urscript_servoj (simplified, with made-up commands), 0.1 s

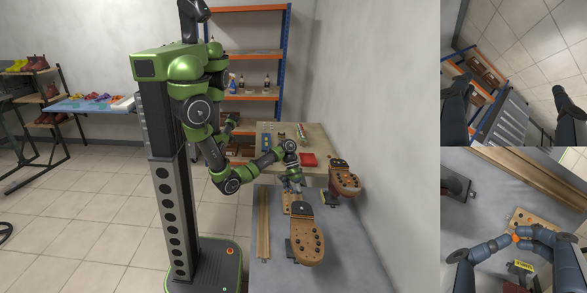R joints -39 14 93 -42 -106 -95, 485 12 921, 1 1 -100, -53 85 0, 5, tips 0 -11 129, 12 10 131, -12 11 131. L joints 79 -14 117 -28 -108 -33, 83 565 884, -2 48 -88, -70 -63 -33, 126, tips 0 75 145, 12 -74 147, -12 -74 147. Torso joints 698. Base. Camera 306 -954 1703, -16 86 -48, 99 16 -3
right: servoj([-0.6724, 0.2406, 1.6151, -0.7244, -1.8489, -1.6661])
right: rq_move(246)
right: set_thumb([0.000, -0.011, 0.129])
right: set_index([0.012, 0.010, 0.131])
right: set_middle([-0.012, 0.011, 0.131])
left: servoj([1.3791, -0.2506, 2.0379, -0.4872, -1.8911, -0.5834])
left: rq_move(0)
left: set_thumb([0.000, 0.075, 0.145])
left: set_index([0.012, -0.074, 0.147])
left: set_middle([-0.012, -0.074, 0.147])
set_torso([0.698])
set_base([0.000, 0.000, 0.0000])

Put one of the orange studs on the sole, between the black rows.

right: servoj([-0.6345, 0.1845, 1.8682, -0.7780, -1.9596, -1.8332])
right: rq_move(252)
right: set_thumb([0.000, -0.010, 0.129])
right: set_index([0.012, 0.009, 0.130])
right: set_middle([-0.012, 0.010, 0.130])
